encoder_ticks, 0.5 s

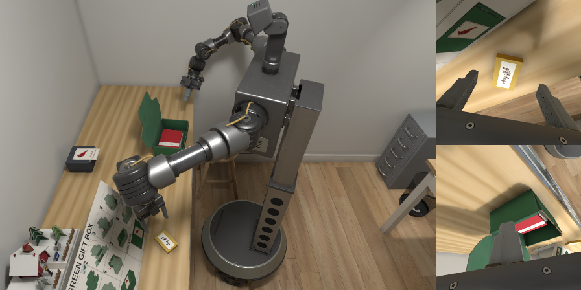R joints 84 56 -111 96 -37 16 52, 520 -299 950, 11 56 -82, -98 18 0, 0. L joints 89 56 -127 110 -70 -5 -64, 338 450 895, -28 14 -95, -45 -89 0, 85. Torso joints 846. Base. Camera -39 970 1976, 19 -68 -71, -95 -31 5
3001,2691,779,3143,1631,2233,2641,0,3056,2682,601,3295,1251,1991,1318,85,846,0,0,2048

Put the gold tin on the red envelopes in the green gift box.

3001,2690,779,3143,1631,2233,2640,0,2935,2729,632,3270,1301,1908,1262,77,846,0,0,2048
